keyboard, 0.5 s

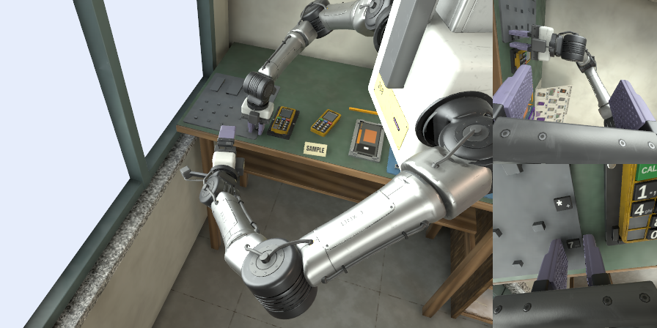R 46 907 988, 0 100 0, 95 0 -32, 23. L -39 742 741, 9 0 100, 0 -100 0, 94. Base. Camera 1787, 1 74 67, 100 -1 0

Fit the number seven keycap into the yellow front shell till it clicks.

R> x13
